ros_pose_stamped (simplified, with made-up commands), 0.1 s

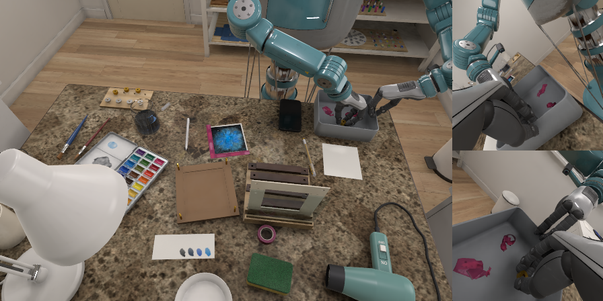R 372 196 31, 0 1 -100, -13 99 1, 8, tips 15 34 125, 25 55 126, 6 58 126. L 345 286 60, 0 -18 -98, -6 98 -18, 0, tips 14 -39 124, 22 -50 125, 3 -52 126. Base. Camera 1035 -75 672, -59 -11 -80, -17 98 0
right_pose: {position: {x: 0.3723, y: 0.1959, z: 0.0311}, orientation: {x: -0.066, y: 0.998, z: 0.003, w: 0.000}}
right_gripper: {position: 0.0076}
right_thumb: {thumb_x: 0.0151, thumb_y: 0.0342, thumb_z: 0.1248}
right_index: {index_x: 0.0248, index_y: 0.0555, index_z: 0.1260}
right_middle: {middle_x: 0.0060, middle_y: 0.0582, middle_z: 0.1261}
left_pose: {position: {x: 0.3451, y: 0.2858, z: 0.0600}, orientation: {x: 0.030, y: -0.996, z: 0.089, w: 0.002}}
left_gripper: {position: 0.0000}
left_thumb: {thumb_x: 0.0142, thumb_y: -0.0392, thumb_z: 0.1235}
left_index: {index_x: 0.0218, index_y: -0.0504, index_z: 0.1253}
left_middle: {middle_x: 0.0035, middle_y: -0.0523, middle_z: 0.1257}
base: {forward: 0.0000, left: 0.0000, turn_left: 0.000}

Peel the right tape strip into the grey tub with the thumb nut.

right_pose: {position: {x: 0.3724, y: 0.1959, z: 0.0320}, orientation: {x: -0.066, y: 0.998, z: 0.003, w: 0.000}}
right_gripper: {position: 0.0000}
right_thumb: {thumb_x: 0.0163, thumb_y: 0.0480, thumb_z: 0.1205}
right_index: {index_x: 0.0227, index_y: 0.0480, index_z: 0.1234}
right_middle: {middle_x: 0.0058, middle_y: 0.0504, middle_z: 0.1227}
left_pose: {position: {x: 0.3451, y: 0.2859, z: 0.0609}, orientation: {x: 0.030, y: -0.996, z: 0.089, w: 0.002}}
left_thumb: {thumb_x: 0.0207, thumb_y: -0.0642, thumb_z: 0.1117}
left_index: {index_x: 0.0191, index_y: -0.0333, index_z: 0.1169}
left_middle: {middle_x: 0.0042, middle_y: -0.0433, middle_z: 0.1204}
base: {forward: 0.0000, left: -0.0002, turn_left: 0.000}
